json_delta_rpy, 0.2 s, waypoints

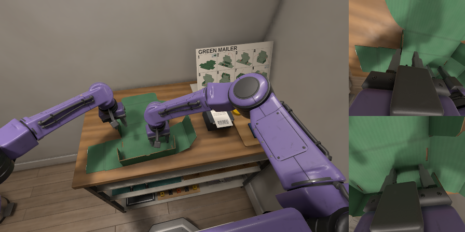R 509 -27 795, 1 0 -100, 4 -100 0, 60. L 594 135 862, 6 -8 -100, 5 -100 8, 33. Base. Head -12 52. Camera 116 -16 1478, 61 -13 -78, -21 -98 0

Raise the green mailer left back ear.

{"right": {"position": {"x": -0.9, "y": -0.5, "z": -13.1}, "rotation": {"roll": 0.3, "pitch": 0.8, "yaw": 0.1}}, "left": {"position": {"x": 2.6, "y": -33.4, "z": -27.4}, "rotation": {"roll": -7.3, "pitch": -3.8, "yaw": 0.7}, "grip": 0.28}, "base": {"forward": 0.0, "left": 0.0, "turn_left": -0.1}}
